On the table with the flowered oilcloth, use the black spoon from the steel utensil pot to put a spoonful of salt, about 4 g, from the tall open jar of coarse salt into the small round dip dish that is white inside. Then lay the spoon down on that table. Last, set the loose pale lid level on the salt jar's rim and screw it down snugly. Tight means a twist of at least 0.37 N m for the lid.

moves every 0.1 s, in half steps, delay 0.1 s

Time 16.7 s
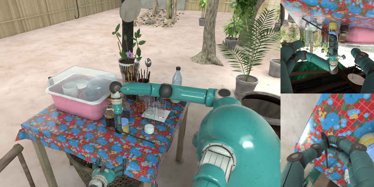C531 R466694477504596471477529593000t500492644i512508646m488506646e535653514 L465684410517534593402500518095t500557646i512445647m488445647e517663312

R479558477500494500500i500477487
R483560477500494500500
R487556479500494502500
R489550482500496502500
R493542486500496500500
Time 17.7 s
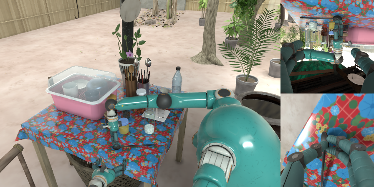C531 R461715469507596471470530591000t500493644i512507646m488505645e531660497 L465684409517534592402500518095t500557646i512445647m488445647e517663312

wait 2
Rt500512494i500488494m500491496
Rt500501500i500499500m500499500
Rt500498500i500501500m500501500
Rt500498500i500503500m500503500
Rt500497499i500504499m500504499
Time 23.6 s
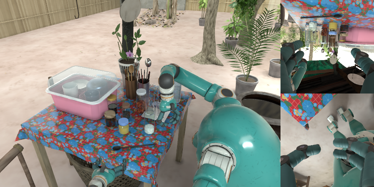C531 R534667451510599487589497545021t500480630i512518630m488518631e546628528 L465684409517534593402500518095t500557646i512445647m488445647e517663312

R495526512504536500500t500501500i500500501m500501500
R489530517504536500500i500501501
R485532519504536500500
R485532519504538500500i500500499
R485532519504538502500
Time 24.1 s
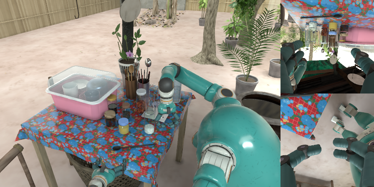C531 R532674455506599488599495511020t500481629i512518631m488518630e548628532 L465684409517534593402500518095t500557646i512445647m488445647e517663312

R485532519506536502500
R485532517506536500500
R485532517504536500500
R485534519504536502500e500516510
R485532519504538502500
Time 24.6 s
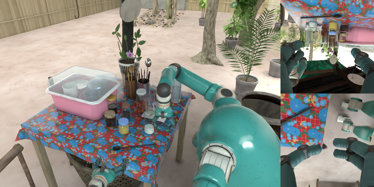C531 R528683460502600491597496476020t500481630i512518630m488518630e550630535 L465684409517534593402500518095t500557646i512445647m488445647e517663312

R487532517504538500500
R487532517506536500500
R485532517506536502500
R485532517504536502500
R485534519504536502500
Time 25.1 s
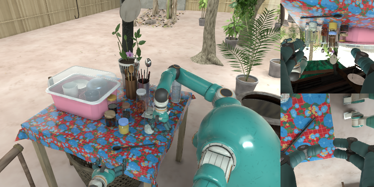C531 R524692464499600496582498443020t500481630i512518630m488518630e550633537 L465684409517534593402500518095t500557646i512445647m488445647e517663312

R485532519504538502500
R485532519504538500500
R485532517506536500500
R485532517506534502500
R487530515504534502500
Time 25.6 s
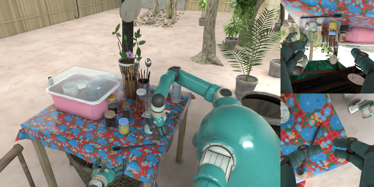C531 R520701469498600501558502419020t500481630i512518630m488518630e550637538 L465684410517534593402500518095t500557646i512445647m488445647e517663312

R487528515504532502500
R489526515504530500500
R489524515502528500500
R489524513502526502500
R491524512504524502500
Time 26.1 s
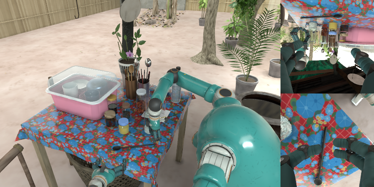C531 R516709473498600504532504405020t500481630i512518630m488518630e549640538 L465684409517534593402500518095t500557646i512445647m488445647e517663312

R490524510504522500500
R492526508502518500500e496508496
R494530506502512500500e496508496
R496530502
R500530500500502500500
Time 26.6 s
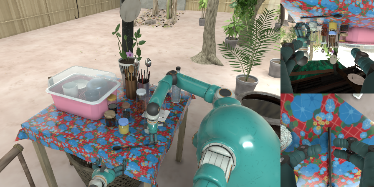C531 R514716476499600507516507402020t500481630i512518630m488518630e548643537 L465684410517534592402500518095t500557646i512445647m488445647e517663312

R502526500
R500514500
hold
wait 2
R500502500
R500506498
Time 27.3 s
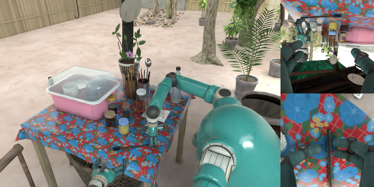C531 R514720476499600507516507402020t500481630i512518630m488518630e548646537 L465684409517534593402500518095t500557646i512445647m488445647e517663312

R502510498
R502510498500502500500
R500510498
R500510500
R500510500
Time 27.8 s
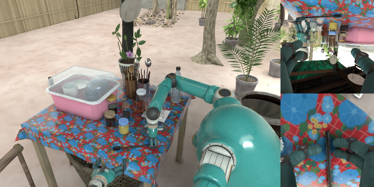C531 R514722475499600507515507401020t500481630i512518630m488518630e547647536 L465684410517534593402500518095t500557646i512445647m488445647e517663312

R500510500
R500510500
R500510500
R500500500
Ri500501501m500500501
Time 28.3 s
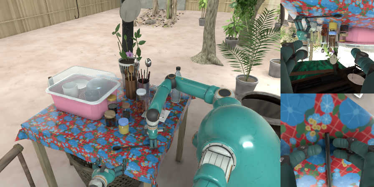C531 R514725475499600507515507401020t500481630i512517630m488518630e547649536 L465684409517534593402500518095t500557646i512445647m488445647e517663312

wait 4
Rt500501500i500499500
Rt500505500i500495500m500495500
hold
Ri500495500
Rt500503500i500495500m500495500
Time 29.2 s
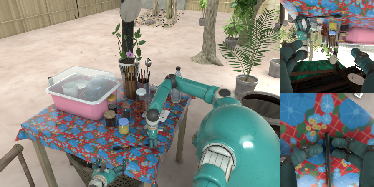C531 R514725475499600507515507401014t500484630i512515630m488515630e547649536 L465684409517534593402500518095t500557646i512445647m488445647e517663312

Rt500503500i500495500m500495500
Rt500503500i500495500
Rt500504500i500495500m500495500
Rt500501500i500495500m500495500
Rt500500499i500499500m500499500
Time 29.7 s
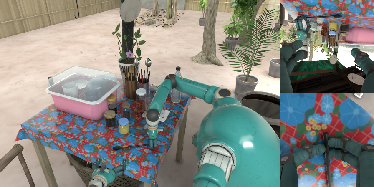C531 R514725475499600507515507401004t500488630i512509631m488509631e547649536 L465684409517534593402500518095t500557646i512445647m488445647e517663312

Rt500507494i500495496m500495496
Rt500514490i500491493m500491493
Rt500515489i500489492m500489492
hold
R500502500t500516489i500487492m500488493
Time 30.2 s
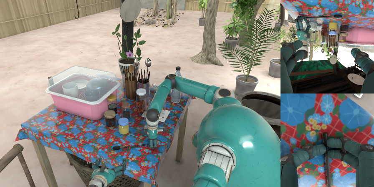C531 R514725475499600507515507401002t500489629i512508630m488508630e547649536 L465684410517534593402500518095t500557646i512445647m488445647e517663312

hold
Rt500516489i500486492m500487492
hold
R500500500
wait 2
R500488500 Lt500496500i500503500m500503500
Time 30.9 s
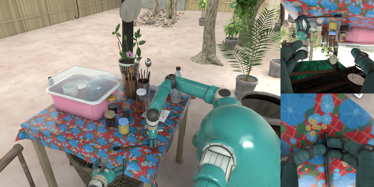C531 R514725475499600507515507401001t500489629i512508630m488508630e547649536 L465684409517534593402500518095t500557646i512445647m488445647e517663312

R500472500 Lt500491500i500504500m500504500
R500462500 Lt500497500i500503500m500503500
R502458500500500502500 L502500504t500494500i500504500m500504500
R504452500 L509504520504498500500t500487500i500510501m500510501
R506448502500498504500 L520510539508496498500t500500501i500502500m500502500
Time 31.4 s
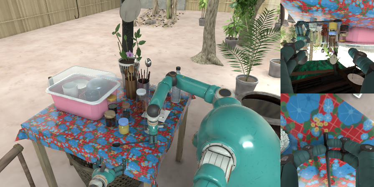C531 R515716475498600507515507401001t500489629i512508631m488508630e548645537 L466684410516534593402500517084t500550646i512449647m488449647e517663312

R510446504502496508500 L527516557510494496500t500505500i500498500m500498500
R516444505502496510500 L531518567512494495500
R520444505503496512500 L536518574514494497500
R518444505503496512500 L538520580512494497500
R518444505503496512500e522456507 L540518582510496498500
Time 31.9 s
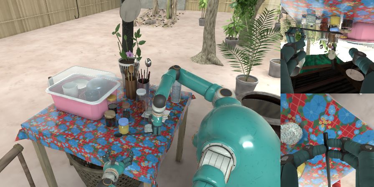C531 R518701476490599509518510402001t500489629i512508631m488508630e552636540 L474688428513523596401502513087t500553646i512449647m488449647e516672314

R520444505502498510500 L540516580508500498500
R520444505502500506500 L542516580504502498500
R520444503500500504500 L540516582500504500500
R520444501498502500500 L540514582498508502500
R520444499498504496500 L542512582496510502500
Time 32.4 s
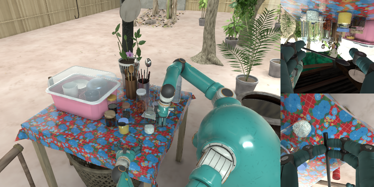C531 R524686478483598510518513402001t500489629i512508631m488508630e558625542 L485693450514519597401502514087t500553646i512449647m488449647e508680323

R516444497498506494500 L542512580494512502500
R516446497498506492500 L542512578492512502500
R516448497498506492500 L542512580492512504500
R516454497498508492500 L540510578492514504500
R514460497498508492500 L535510570492512502500
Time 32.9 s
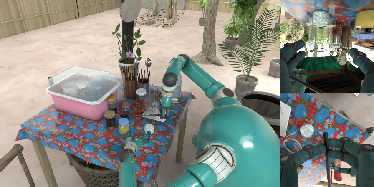C531 R529670477490599508512510401001t500489629i512508631m488508630e562617541 L498696474526525593404501527087t500553646i512449647m488449647e492679345

R512464497498506492500 L533510563494510502500
R510470498498504494500 L526508553496508502500
R508474498498504496500 L522504541496508502500
R504484498498502496500t500516489i500486490m500486491 L511502524
L504502506
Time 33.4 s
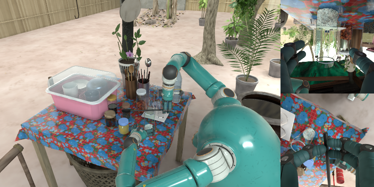C531 R531662476496600507509507401001t500489629i512508631m488508630e564614540 L505698487533529590406500534087t500553646i512449647m488449647e487677359

R500502500500500500500
hold
L500500502t500498500
L505504516t500494500i500502500m500502500
L511510531t500498500
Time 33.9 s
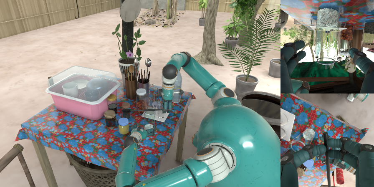C531 R531662477496600507509507401001t500489629i512508631m488508630e564614540 L505699487532529590406500534086t500552646i512449647m488449647e487677360

L516516545t500495500i500503500m500503500
L519518553t500491500i500506500m500506500
L519518553t500502500i500500499m500500499
L518518549i500499500m500499500
L516514541i500497500m500497500
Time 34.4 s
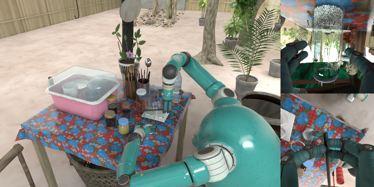C531 R531662476496600507509507401001t500489629i512508631m488508630e564614540 L510703500533529590406500534076t500546646i512453647m488453647e485678372

L512510533
L505506518
hold
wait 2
Lt500490500i500508500m500508500
Lt500486500i500512500m500512500
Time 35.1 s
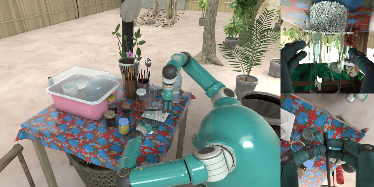C531 R531662476496600507509507401001t500489629i512508631m488508630e564614540 L512705506532529590406500534084t500551646i512450647m488450647e484678380

hold
Li500512500m500512500
Lt500501500i500500499m500501500
L500500500t500490498i500508499m500508499
Rt500515490m500486490 Lt500476494i500515497m500515497
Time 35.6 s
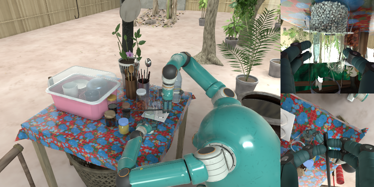C531 R531662477496600507509507401001t500489629i512508631m488508630e564614540 L512705506532529590406500534062t500541646i512461647m488461647e484678380

Lt500467490i500523495m500523495
Lt500469491
Lt500468491i500526495m500526495
Lm500526494
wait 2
L500478500
L498458498500500502500
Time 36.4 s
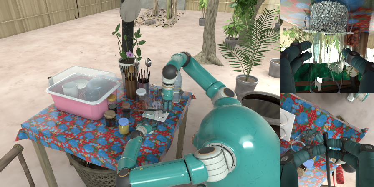C531 R531662477496600507509507401001t500489629i512507631m488508630e564614540 L512705506532529590406500534059t500538645i512462646m488462647e484677380

L487452487499500512500
L477462473497500522500e489436478
L468474465497500528500
L466488464497500530500
L464494462498500532500
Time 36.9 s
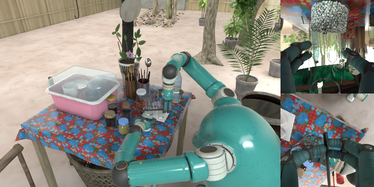C531 R531662476496600507509507401001t500489629i512507631m488508630e564614540 L507696501528535589407487534059t500538645i512462646m488462647e481663375

L466494462498500532500
L466494462496500532500
L464494462496500532500e504468468
L462496462498500532500e506472466
L462494462498500532500e508478466
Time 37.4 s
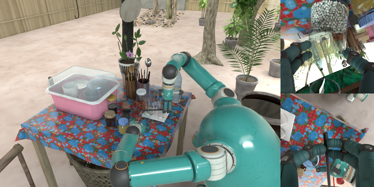C531 R531663477496600507509507401001t500489629i512507631m488508630e563614540 L496695489514545588416459535059t500538645i512462646m488462647e482652364

L460490464498500532500e509480470
Re502496500 L456490466496500532500e509480470
L453488470496500532500e509480474
L449482472498500532500e509478478
L447486472498500532500e509478478
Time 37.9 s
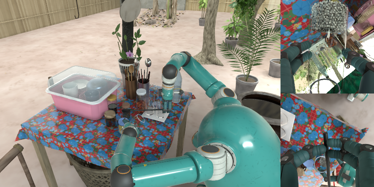C531 R531662476496600507509507401001t500489629i512507630m488508630e564613540 L485693481501549587430438536059t500538645i512462646m488462647e484647357

L441480473498500534500e509478482
Re502496500 L437476477498500532500e509478484
L435478477498500532500e508482490
L433472479498500532500e508480490
L437482479495500530500e506486492
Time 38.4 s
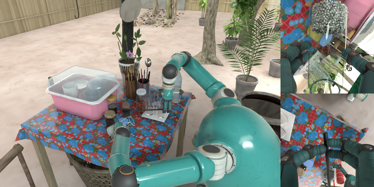C531 R531662477496600507509507401001t500489629i512507630m488508630e564614540 L467687473485549586455419538059t500538645i512462647m488462647e487640352

L439476481497500530500e506486492
L445480483497500528500e506490494
L455484486499500522500e504494496
L467486490499500516500e502496498
L482492493498500510500e502496498
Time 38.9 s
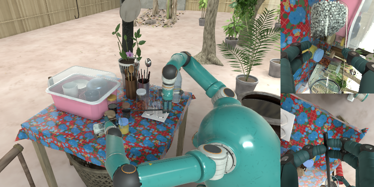C531 R531663477496600507509507401001t500489629i512507630m488508630e564614540 L452683469474546585475412540059t500538645i512461647m488462646e488638350

hold
hold
L500498500
Rt500515491i500485489
hold
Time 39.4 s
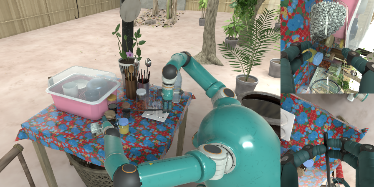C531 R531663477496600507509507401001t500489629i512507630m488508630e564614540 L450682469472546585478411541059t500538645i512461647m488462646e488637350

hold
hold
hold
hold
hold
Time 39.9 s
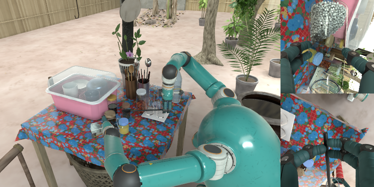C531 R531663477496600507509507401001t500489630i512507631m488508630e564614540 L450682469472546585478411541059t500538645i512461647m488462646e488637350

hold
hold
R502502496500500494500
R504504494501500488500e493488486
R506506492503500482500e493480480
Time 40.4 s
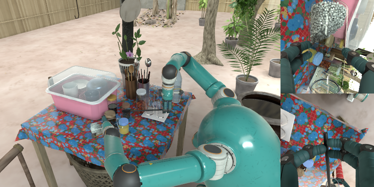C531 R531663476497600507509507401001t500489630i512507631m488508630e563614540 L450682469472546585478411541059t500538645i512461647m488462647e488637350

R504506490501502480500e491480476
R488508491501502480500e483486471
R468508492501500484500e472496467
R450510492501500488500
R440510495502500492500
